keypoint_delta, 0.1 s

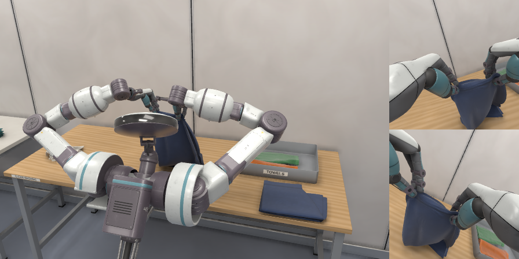R -92 644 1675, -8 94 33, 27 -30 92, 4, tips 22 47 152, 30 72 154, 6 71 154. L -226 618 1716, 42 89 18, -28 31 -91, 1, tips 21 -47 154, 30 -67 155, 5 -68 155. Base. Camera 1799, -1 40 92, 100 2 0

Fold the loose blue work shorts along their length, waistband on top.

R499498496501498505499500497t501512496i500491497m500497499 L499498496501498505498501497t501490497i500507498m500503499 B472500502
